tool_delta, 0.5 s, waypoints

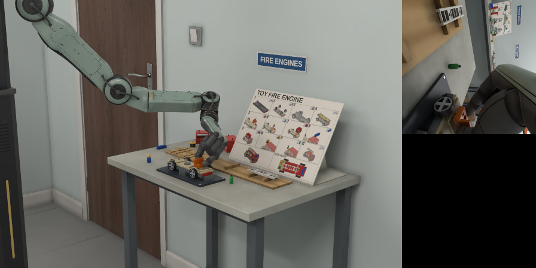R 3 581 1959, -52 70 -49, 64 -5 -76, 12, tips 20 33 148, 21 74 150, 8 54 76, -13 51 67. Base. Camera 648, 0 24 97, 100 0 0

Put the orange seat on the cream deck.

R504500504500500500488t502513497i502487496m500499501r500499501
